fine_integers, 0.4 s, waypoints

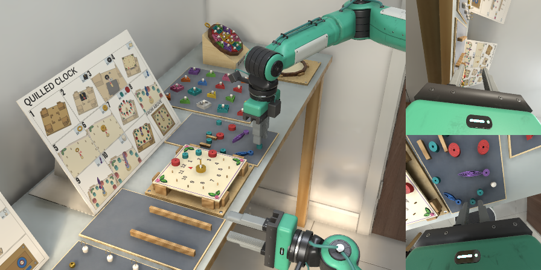R 545 -168 40, 0 1 -100, -16 -99 -1, 22. L 476 188 59, 100 1 1, -1 0 100, 44. Base. Camera 207 874 768, 36 -75 -55, -91 -42 -3
54493,-16814,4001,-31263,2458,-43,2186,47595,18766,5948,11987,12107,12130,4425,0,0,0

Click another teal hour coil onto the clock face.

54580,-16675,2754,-31258,2457,-164,2187,47579,18757,5958,11992,12103,12136,4425,-4,-2,2
